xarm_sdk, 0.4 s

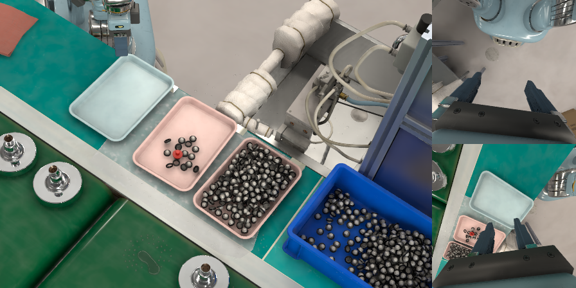R 72 -499 207, 2 -1 -100, 7 100 -1, 43. L 312 -19 188, 0 0 -100, 0 100 0, 94. Camera -7 -1632 1511, 16 53 -83, 98 -18 8
right.set_servo_cartesian([72.4, -499.0, 207.2, -179.5, 1.0, 176.1])
right.set_gripper_position(389)
left.set_servo_cartesian([312.0, -18.9, 188.2, 179.9, -0.1, -180.0])
left.set_gripper_position(850)

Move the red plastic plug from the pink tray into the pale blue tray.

right.set_servo_cartesian([106.0, -559.9, 172.9, -177.4, 6.2, 160.2])
right.set_gripper_position(184)
left.set_servo_cartesian([312.1, -19.1, 188.2, 180.0, -0.1, -180.0])
